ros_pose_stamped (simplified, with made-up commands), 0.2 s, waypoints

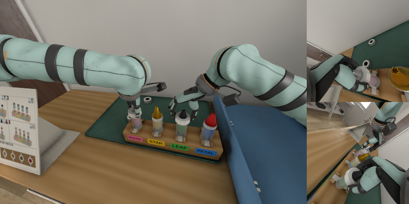R 516 9 1010, 0 -1 -100, 10 99 -1, 42, tips 12 12 105, 19 67 105, 3 67 105. L 519 185 1011, 0 0 -100, -77 -64 0, 42, tips 13 -12 105, 18 -67 105, 3 -67 105. Base. Head 14 21. Camera 222 23 1275, 79 23 -57, 24 -97 -6
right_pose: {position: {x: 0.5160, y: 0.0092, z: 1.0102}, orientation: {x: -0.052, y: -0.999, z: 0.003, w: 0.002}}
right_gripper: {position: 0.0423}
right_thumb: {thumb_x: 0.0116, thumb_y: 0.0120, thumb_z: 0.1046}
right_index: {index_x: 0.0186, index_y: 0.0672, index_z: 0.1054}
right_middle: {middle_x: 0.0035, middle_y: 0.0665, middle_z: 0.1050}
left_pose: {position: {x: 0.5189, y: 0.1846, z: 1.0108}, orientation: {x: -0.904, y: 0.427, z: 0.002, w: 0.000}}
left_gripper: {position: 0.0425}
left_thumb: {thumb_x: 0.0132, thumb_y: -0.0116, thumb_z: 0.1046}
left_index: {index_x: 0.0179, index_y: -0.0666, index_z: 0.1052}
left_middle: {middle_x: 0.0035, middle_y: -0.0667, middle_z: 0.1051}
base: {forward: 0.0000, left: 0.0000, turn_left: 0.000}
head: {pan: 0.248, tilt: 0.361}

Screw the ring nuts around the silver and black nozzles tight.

right_pose: {position: {x: 0.5160, y: 0.0092, z: 1.0101}, orientation: {x: -0.280, y: -0.960, z: 0.003, w: 0.003}}
right_gripper: {position: 0.0278}
right_thumb: {thumb_x: 0.0146, thumb_y: 0.0230, thumb_z: 0.1036}
right_index: {index_x: 0.0176, index_y: 0.0572, index_z: 0.1044}
right_middle: {middle_x: 0.0035, middle_y: 0.0615, middle_z: 0.1050}
left_pose: {position: {x: 0.5190, y: 0.1855, z: 1.0104}, orientation: {x: -0.780, y: 0.626, z: 0.002, w: 0.000}}
left_gripper: {position: 0.0278}
left_thumb: {thumb_x: 0.0132, thumb_y: -0.0266, thumb_z: 0.1026}
left_index: {index_x: 0.0179, index_y: -0.0556, index_z: 0.1042}
left_middle: {middle_x: 0.0035, middle_y: -0.0597, middle_z: 0.1041}
base: {forward: 0.0001, left: 0.0000, turn_left: 0.000}
head: {pan: 0.247, tilt: 0.359}
